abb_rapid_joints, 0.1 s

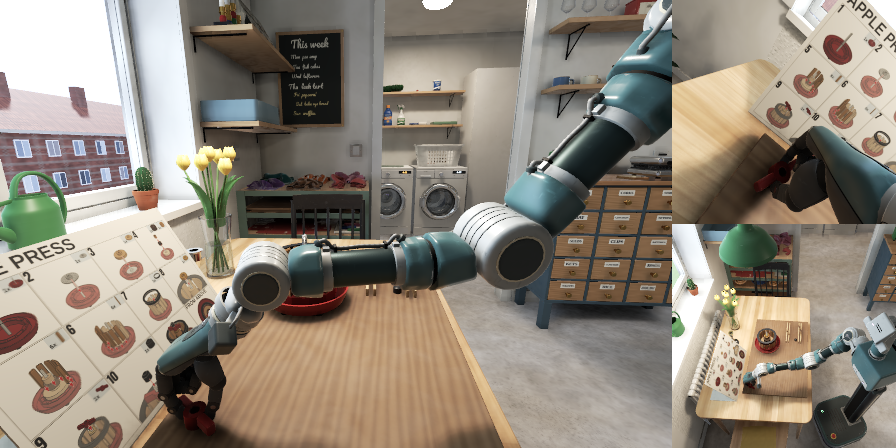R joints 33 12 3 55 2 -52 10, 681 -313 780, 0 1 -100, 95 -31 0, 12, tips 15 28 124, 15 65 125, 6 43 72, -10 40 64, -21 39 58. Torso joints 769. Base. Camera 595 99 1136, -28 -93 -24, -96 29 -1
MoveAbsJ [33.2,12.2,3.2,54.9,2.5,-52.2,10.4], vmax, fine, tool0;
g_MoveTo 11.6;
Set_thumb [15.3,27.6,124.0];
Set_index [14.8,64.9,125.0];
Set_middle [6.5,43.5,71.9];
Set_ring [-9.8,40.4,63.8];
Set_little [-21.0,39.1,57.6];
Set_torso [768.6];
Set_base [0.0,0.0,0.0];

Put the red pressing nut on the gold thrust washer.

MoveAbsJ [32.0,13.5,3.6,58.5,4.8,-54.8,8.3], vmax, fine, tool0;
g_MoveTo 0.0;
Set_thumb [20.0,68.2,104.7];
Set_index [22.8,25.9,104.0];
Set_middle [6.5,43.5,68.9];
Set_ring [-9.8,40.4,60.8];
Set_little [-20.5,40.1,55.6];
Set_base [0.1,0.0,0.0];
